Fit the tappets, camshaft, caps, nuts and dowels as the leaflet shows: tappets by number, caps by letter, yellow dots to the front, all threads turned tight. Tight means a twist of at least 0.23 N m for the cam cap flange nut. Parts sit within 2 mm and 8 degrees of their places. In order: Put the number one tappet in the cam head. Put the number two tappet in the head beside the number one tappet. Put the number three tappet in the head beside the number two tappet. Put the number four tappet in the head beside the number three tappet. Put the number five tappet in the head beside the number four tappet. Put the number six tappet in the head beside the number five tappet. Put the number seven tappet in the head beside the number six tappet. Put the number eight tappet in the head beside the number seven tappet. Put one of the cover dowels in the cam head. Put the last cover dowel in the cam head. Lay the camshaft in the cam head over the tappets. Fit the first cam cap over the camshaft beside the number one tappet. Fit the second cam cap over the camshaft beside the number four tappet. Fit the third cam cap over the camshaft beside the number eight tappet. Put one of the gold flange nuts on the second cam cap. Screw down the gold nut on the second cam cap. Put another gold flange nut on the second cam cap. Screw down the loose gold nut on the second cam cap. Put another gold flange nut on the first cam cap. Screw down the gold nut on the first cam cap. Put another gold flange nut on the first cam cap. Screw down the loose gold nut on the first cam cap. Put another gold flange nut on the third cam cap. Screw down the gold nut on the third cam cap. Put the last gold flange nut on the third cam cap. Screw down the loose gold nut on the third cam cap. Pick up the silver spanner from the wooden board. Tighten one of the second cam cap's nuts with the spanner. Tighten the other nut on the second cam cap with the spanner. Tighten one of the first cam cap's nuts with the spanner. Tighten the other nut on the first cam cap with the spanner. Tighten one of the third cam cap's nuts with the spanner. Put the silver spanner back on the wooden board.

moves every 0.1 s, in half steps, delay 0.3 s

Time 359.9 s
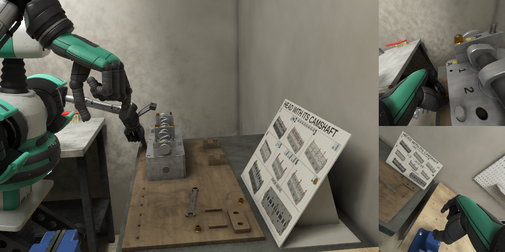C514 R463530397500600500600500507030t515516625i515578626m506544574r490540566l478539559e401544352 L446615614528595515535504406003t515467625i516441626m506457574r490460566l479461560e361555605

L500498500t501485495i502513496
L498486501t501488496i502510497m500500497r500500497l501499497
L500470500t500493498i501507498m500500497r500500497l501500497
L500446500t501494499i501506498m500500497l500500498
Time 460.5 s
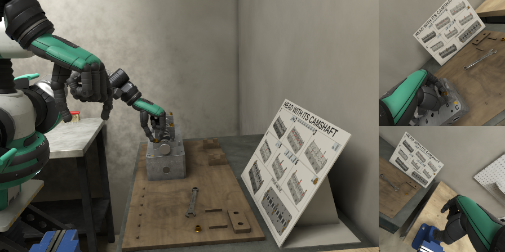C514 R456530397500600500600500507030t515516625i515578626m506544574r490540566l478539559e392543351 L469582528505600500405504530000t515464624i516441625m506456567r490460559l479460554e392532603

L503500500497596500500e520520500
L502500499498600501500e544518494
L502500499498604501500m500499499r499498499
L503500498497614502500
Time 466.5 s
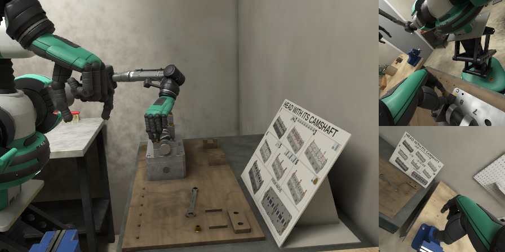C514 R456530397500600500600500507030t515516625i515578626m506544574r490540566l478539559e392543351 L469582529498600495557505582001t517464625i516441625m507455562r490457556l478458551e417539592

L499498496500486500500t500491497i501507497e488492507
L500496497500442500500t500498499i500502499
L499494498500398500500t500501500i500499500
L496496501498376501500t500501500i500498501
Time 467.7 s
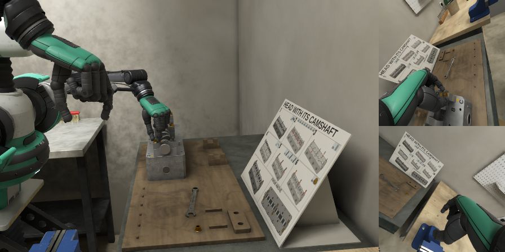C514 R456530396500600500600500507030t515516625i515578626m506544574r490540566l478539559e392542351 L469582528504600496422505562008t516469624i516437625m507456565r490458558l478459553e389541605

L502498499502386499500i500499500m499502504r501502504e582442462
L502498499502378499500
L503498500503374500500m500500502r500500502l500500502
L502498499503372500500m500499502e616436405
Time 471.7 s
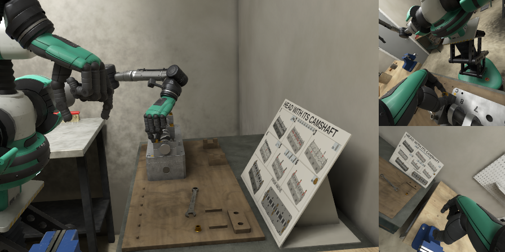C514 R456530396500600500600500507030t515516625i515578626m506544574r490540566l478539559e393543352 L469582529497600496541505591002t516466624i517442625m507455563r490457556l478458550e416538593

L497500500499384498500t501501500i500499500
L500500500499388498500t501501500
L502500499499394498500i500499499
L500500500500398497500e464498505
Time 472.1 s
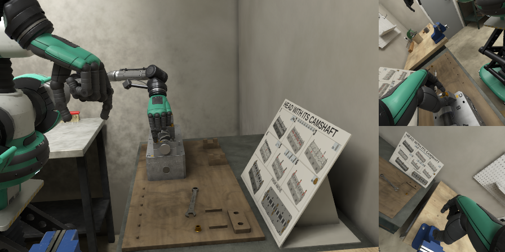C514 R455530397500600500600500507030t515516625i515578626m506544574r490540566l478539559e392543351 L469582529501600495471505596005t516467624i516439626m507455563r490457556l478458550e397540603

L499498498502400499500t499501500i499498500m500500502r500502504l500502504
L499498498502400499500
L500500500502398499500m500500502r500501504
L500500500502392499500m500503505r500501504l501501504e568452470
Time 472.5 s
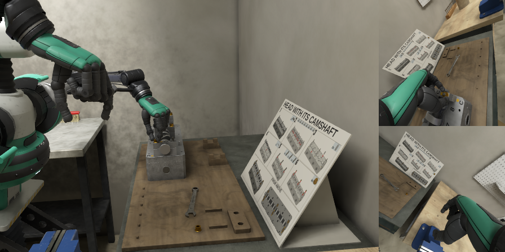C514 R456530397500600500600500507030t515516625i515578626m506544574r490540566l478539559e392543351 L469582529504600497415505553007t517468624i516438625m507455564r490458557l478459551e389540605

L503498500502392499500t499500500m500502505r500501504l501501504
L503496500503426498500m500501504r500500504l501500504
L500498500504468499500m500500502r500500502l500500502
Lm500500502r500500502
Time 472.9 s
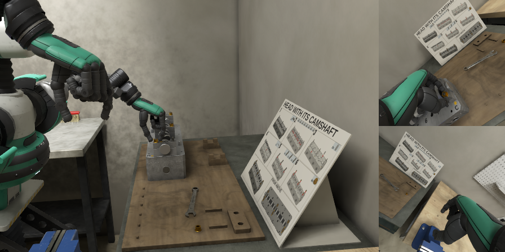C514 R456530397500600500600500507030t515516625i515578626m506544574r490540566l478539559e392543351 L469582528505600499402504483006t516469624i516437625m507458569r490460563l479461557e400533600

Lm500500502l500500501
Lm499500502
hold
L502500499t500495500i500505500m500499502
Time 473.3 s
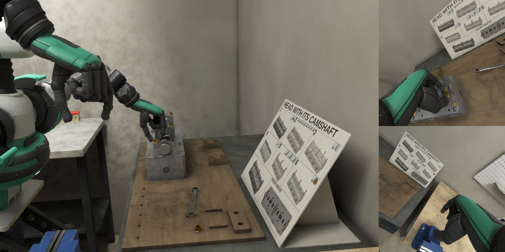C514 R456530397500600500600500507030t515516625i515578626m506544574r490540566l478539559e392543351 L469581529505600501405505470006t515469624i516437625m507458571r490460565l478461559e404530597

L500502500
Lt500495500i501505500
L500504500t500498500i500502500
L501504502498524501500t501494498i501507498r500500499l500500499
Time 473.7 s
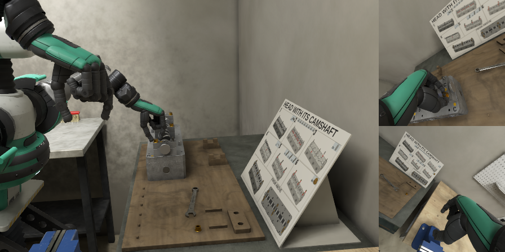C514 R456530396500600500600500507030t515516625i515578626m506544574r490540566l478539559e392543351 L469582528505600502405505470003t515467625i516440626m506457574r490460566l479461560e405530597

L501502502498568501500t501489496i501511496m500500497r500500497l501500497
L500500503500600500500t502486495i502513495e415548541
L498500501499608498500m500500497r500500497l501499497
L500498500499604498500t500487496i502513495m500500497r500500497
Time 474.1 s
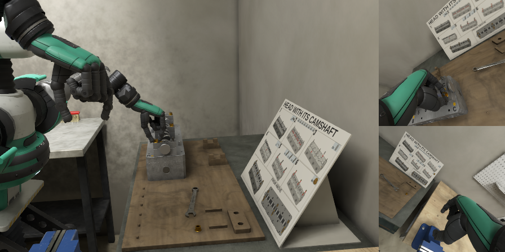C514 R456530396500600500600500507030t515516625i515578626m506544574r490540566l478539559e392543351 L469582528504600500400504499001t516465624i516442625m507457572r490460564l479461558e399534601

L500498500497600500500m500500497r500500497l500500498
L502498499497600500500t497488496m500500497r500500497l500500498
L502498499497602500500
L500498500499604498500m500500497r500499497l500499498
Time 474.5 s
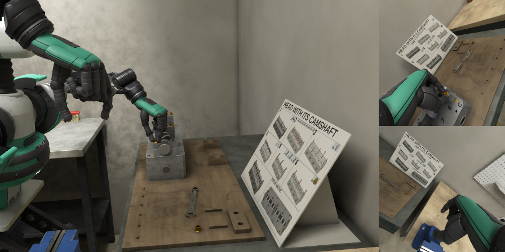C514 R456530397500600500600500507030t515516625i515578626m506544574r490540566l478539559e392543351 L469582529503600497424505564000t518464624i516441625m507457569r490460560l479460555e389541605

L504498502499580498500e545486483
L506498501497542500500t496489496m500500497l500499498
Lt494489496m500499498r499499499
L504498502
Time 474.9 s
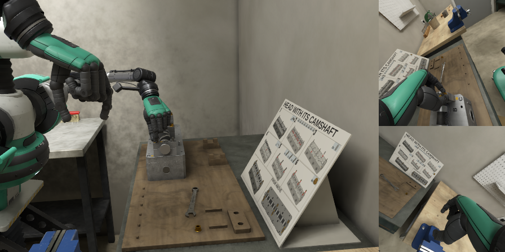C514 R455530396500600500600500507030t515516625i515578626m506544574r490540566l478539559e392543351 L469582528502600495471505596000t519464624i516444625m507457566r490459558l479459553e396540603

Lt494489496i502511496m500499499l500499499
Lt497495498i501505498
Lt500501500i500499500m500501501r501500500l500501500
L504496502m500501501l500501501
L504494502t499501500i500499500
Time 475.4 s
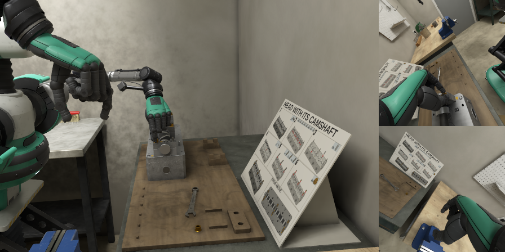C514 R455530396500600500600500507030t515516625i515578626m506544574r490540566l478539559e392543351 L469582528501600494476506597000t520464624i516444625m507455564r490458557l478458551e397539602

L502488499t499502500i500498500
L504480495503498500500t498503500i499497500
L508476478t498503500i499496500
L515478461500496500500t498503500m500500502r500501502l501501502
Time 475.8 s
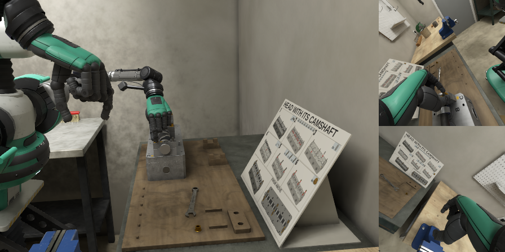C514 R456530397500600500600500507030t515516625i515578626m506544574r490540566l478539559e392543351 L469581528501600494476506597003t521467624i516441625m507456564r491458557l478459552e397539602

L524490436500492500500t497502500i500497500m500502504r499501506l501501504
L533506416500488500500t497501500m499500506l500501503
L540522401500488500500m499500505e570470456
L540534395500488500500t498500500m500500503r500500502l500500502
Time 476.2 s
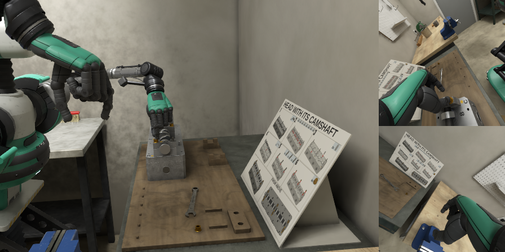C514 R456530397500600500600500507030t515516625i515578626m506544574r490540566l478539559e392543351 L471577523501600495474506596008t519470624i515438625m507456566r491459558l478460553e403536599

L541540392499488498500m500500502r500500502
L541544392499486498500t499500500m500500502r500500502
L542544394499486498500m500500502r500500502l500500502e572482424
L542544394500486497500m500499502r500500502e569484416
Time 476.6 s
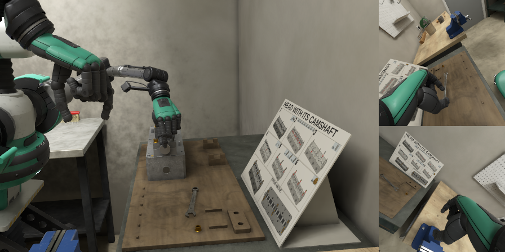C514 R456530396500600500600500507030t515516625i515578626m506544574r490540566l478539559e392543351 L479582503501600495466505594009t516471624i516436625m506457571r490460563l478460556e418531589

L542542394500488497500e564486407
L541544392499488498500l501500501e561494399
L542544394499486498500
L542544394499486498500l501501501
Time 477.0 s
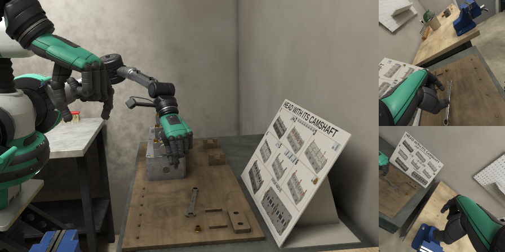C514 R456530397500600500600500507030t515516625i515578626m506544574r490540566l478539559e392542351 L488592479501600496457505590010t515471624i516436625m506457574r490460566l478460559e433528571

L540540401500488497500
L535536412499488496500e528514402
L528528432499490496500e517512424
L518518455499494498500e511512446
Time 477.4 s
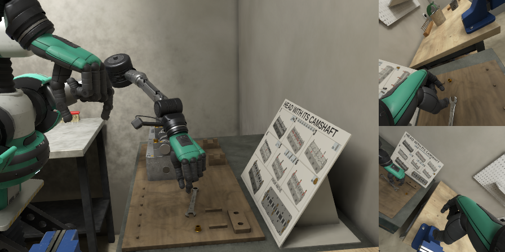C514 R456530396500600500600500507030t515516625i515578626m506544574r490540566l478539559e392542351 L495599460501600495450505587010t515471624i516436625m506456574r490460566l479461560e442531550

L510508477499496498500
L504506492
L502502499
hold
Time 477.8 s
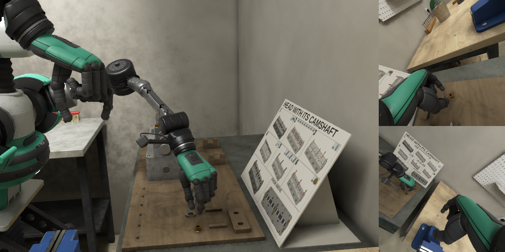C514 R456530396500600500600500507030t515516625i515578626m506544574r490540566l478539559e392542351 L500604447502600495446505584010t515471624i516436625m506456574r490460566l479461560e444533538

hold
L500512500500504500500
L500526500500510500500
L501538502500510500500
L501538502500508500500
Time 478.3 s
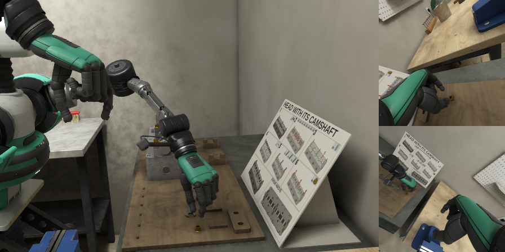C514 R456530396500600500600500507030t515516625i515578626m506544574r490540566l478539559e392542351 L501605447503600495446506584010t515471624i516436625m506456574r490460566l479461560e445533538

L500532500
L499522498
L500514500
L500508500
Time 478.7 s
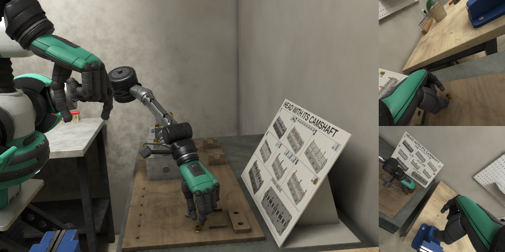C514 R456530397500600500600500507030t515516625i515578626m506544574r490540566l478539559e392542351 L501612447502600495451505587010t515471624i516436625m506456574r490460566l479461560e446540538

L500504500
L500504500
Li499500500
hold
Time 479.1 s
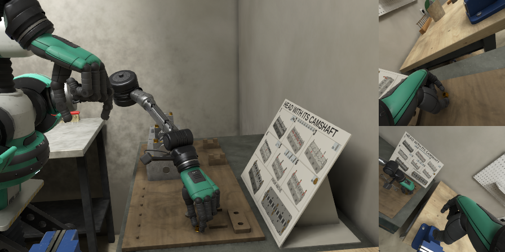C514 R456530397500600500600500507030t515516625i515578626m506544574r490540566l478539559e392542351 L501615447503600495451506587010t515471624i516436625m506456574r490460566l479461560e446541538

hold
L500502500t500495500i500504500
L498500501
Lt500495500i501504500
Lt500494499i500504500
Lt500494499i500504500
Lt500494500i500505500
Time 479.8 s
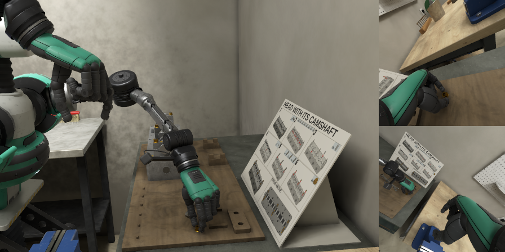C514 R456530397500600500600500507030t515516625i515578626m506544574r490540566l478539559e392542351 L501615447502600495451505587006t515468625i515439625m506456574r490460566l479461560e446541538

Lt501496499i501504499l500500499
L500498500t501491497i501508497m500500497r500500497l500500498
L500488503500498500500t501487495i502512495l501500497
L497472510500492500500m500500497r500500497
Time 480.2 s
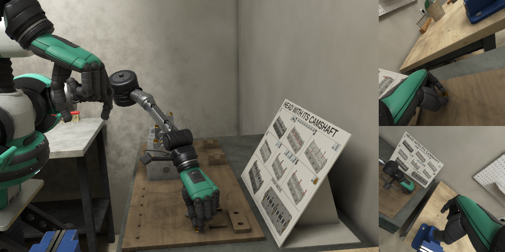C514 R456530397500600500600500507030t515516625i515578626m506544574r490540566l478539559e392542351 L501615447503600495451505587002t515466625i516441626m506456574r490460566l479461560e446541538

L494460528500478500500t501486496i502513496m500500497r500500497l501499497
L488454547500464500500m500500497r500500497e484438538
L484452568500448500500m500500497r500500497l500500498e479446557
L481454580500436500500t502487496i502513495m500500497r500500497l500500498e473452564
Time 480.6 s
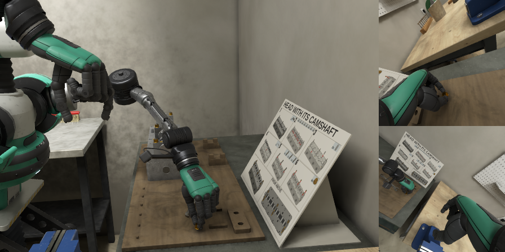C514 R456530396500600500600500507030t515516625i515578626m506544574r490540566l478539559e392542351 L500612448503600495448505585001t515465624i516442625m506456571r490460563l479461557e445536540

L480452592500426500500
L478456598500422500500m500500497r500499497l500499498
L476458600500420500500
L477458601501420502500m500500497e466456534
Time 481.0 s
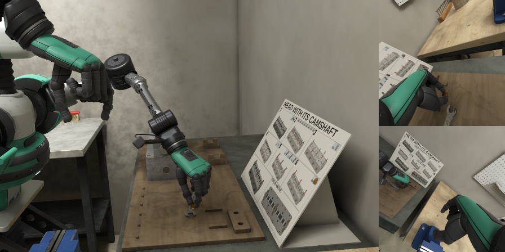C514 R456530397500600500600500507030t515516625i515578626m506544574r490540566l478539559e392543351 L497602462504600496420506560001t515465625i516442626m507456567r490460559l479460554e440524552

L477458601502420503500m500499498r500499499l500499499e467456523
L477458601502420503500e469460519
L477458601502420503500e472468516
L477458601504420502500r499499499e474472515
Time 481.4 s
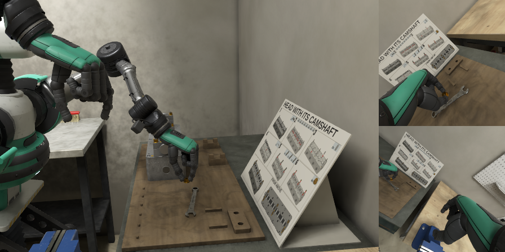C514 R456530397500600500600500507030t515516625i515578626m506544574r490540566l478539559e392543351 L493593485505600498400506502001t515465625i516442625m507455563r490459557l479459552e433515560

L476458602504420502500e474476515
L475458601502420503500e475480514
L476460600502422503500e478484514
L480464594502424503500e483488513
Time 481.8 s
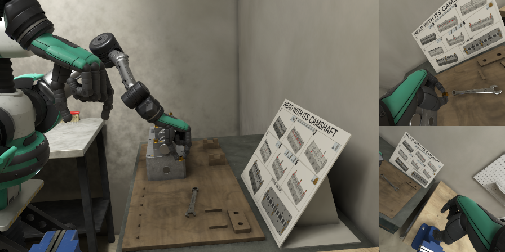C514 R456530396500600500600500507030t515516625i515578626m506544574r490540566l478539559e392543351 L488584505505600501414505449001t515465625i516442625m507455563r490458556l478459551e427510564

L481472580501436502500e486492511
L485486562501450502500
L489496539502468503500
L495504519501484504500
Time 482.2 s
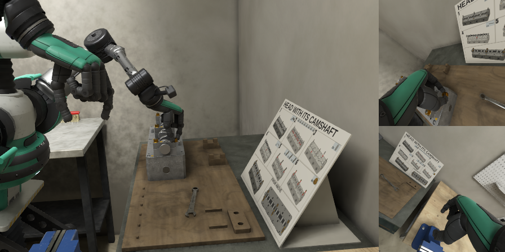C514 R456530397500600500600500507030t515516625i515578626m506544574r490540566l478539559e392543351 L485578523504600503446505416001t515465625i516442625m507455563r490458556l478459551e422507568

L498504507501494502500
L500502503
hold
hold
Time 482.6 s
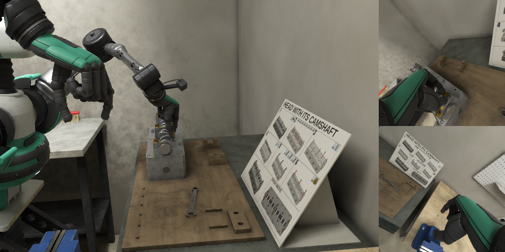C514 R456530396500600500600500507030t515516625i515578626m506544574r490540566l478539559e392543351 L483577530502600504463505407001t515465625i516442625m507455563r490458556l478459551e422508569

hold
L500502500
L499506498
L499506498
L500504500500498500500
L500502500498494501500
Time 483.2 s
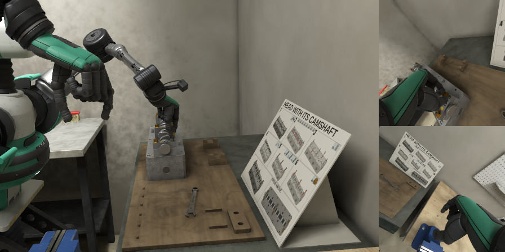C514 R456530396500600500600500507030t515516625i515578626m506544574r490540566l478539559e392543351 L483578530502600505464505407001t515465625i516442625m507455563r490458556l478459551e422508569

L498504501498494501500
L498504501500502500500
L498504501500510500500
L500504500
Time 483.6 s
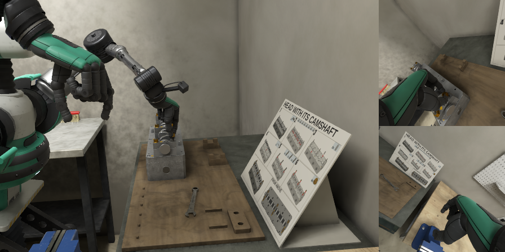C514 R456530396500600500600500507030t515516625i515578626m506544574r490540566l478539559e392543351 L483578530501600504466504406001t515465625i516442625m507455563r490458556l478459551e423508568

L500506500500498500500
hold
hold
hold
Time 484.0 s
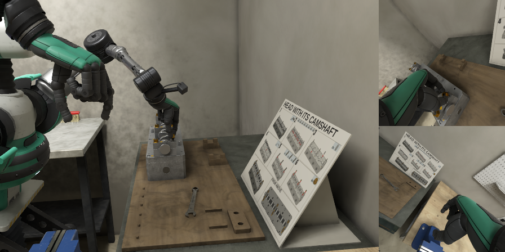C514 R456530397500600500600500507030t515516625i515578626m506544574r490540566l478539559e392543351 L483579530502600504462504408001t515465625i516442625m507455563r490458556l478459551e423509569

hold
L500502500
L500504500
L500506500
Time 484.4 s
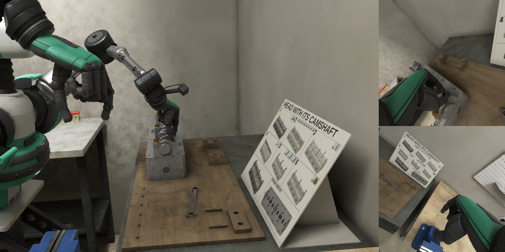C514 R456530396500600500600500507030t515516625i515578626m506544574r490540566l478539559e392543351 L483580530501600504464505407001t515465625i516442625m507455563r490458556l478459551e423509569

L500506500500508500500
L500504500500546500500e473498534
L498502501500590500500
L498502501499616498500e431544607
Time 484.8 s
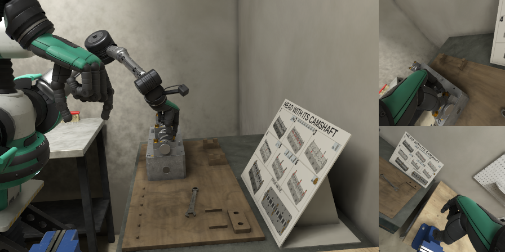C514 R456530396500600500600500507030t515516625i515578626m506544574r490540566l478539559e392543351 L483581530501600504464505407001t515465625i516442625m507455563r490458556l478459551e423509569

L500502503499622498500
L500502503498622501500
L500502500500620500500e420570580
L500502500499610498500
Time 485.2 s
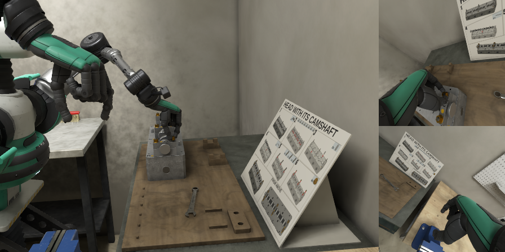C514 R456530396500600500600500507030t515516625i515578626m506544574r490540566l478539559e392543351 L483581530504600502416504446001t515465624i516442625m507455563r490458556l478459551e411516587

L500502500499600498500
L501502502497594500500
L501502502497592500500e497544512
L502502499497590500500e518552507
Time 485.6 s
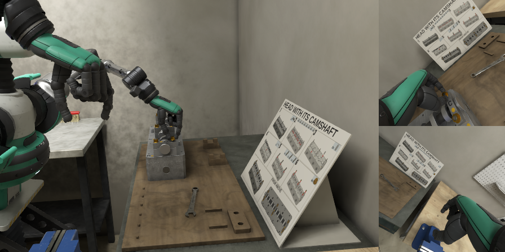C514 R456530397500600500600500507030t515516625i515578626m506544574r490540566l478539559e392543351 L483581529505600499403505522001t515465625i516442625m507455563r490458556l478459551e399528599

L502502499498596501500e539552498
L500502500498604501500
L502502499498612501500
L502500499500618503500
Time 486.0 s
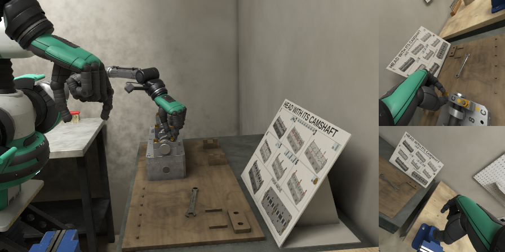C514 R456530397500600500600500507030t515516625i515578626m506544574r490540566l478539559e392543351 L483581530504600497435505576001t515465625i516442625m507455563r490458556l478459551e401537601

L500502497500622503500
L500502497500624503500e600498420
L500500497500598503500
L499500498500552503500
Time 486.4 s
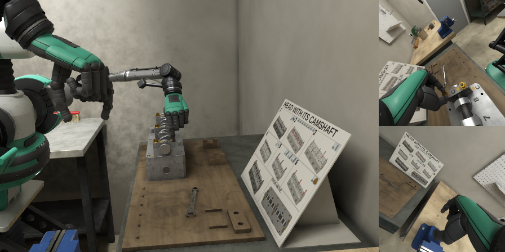C514 R456530396500600500600500507030t515516625i515578626m506544574r490540566l478539559e393543351 L483581530501600495507505600001t516465625i516442625m507455563r490458556l478459551e417541592

hold
hold
L499500498
L499500498501474502500t500493498i501507498
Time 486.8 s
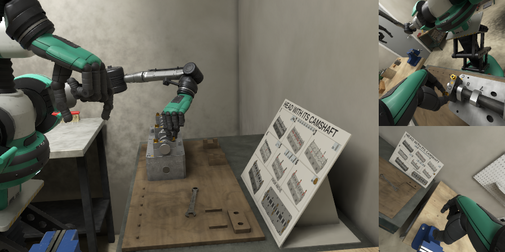C514 R456530396500600500600500507030t515516625i515578626m506544574r490540566l478539559e392543351 L483581530498600495558505581001t516465625i516442625m507455563r490458556l478459551e427540583

L499498498501426502500t501500500i500501500
L498496501500388500500t500501500i500499500e409494576
L497496502499374498500t501501500i500498500
L496496501499378498500t501501500i500498500
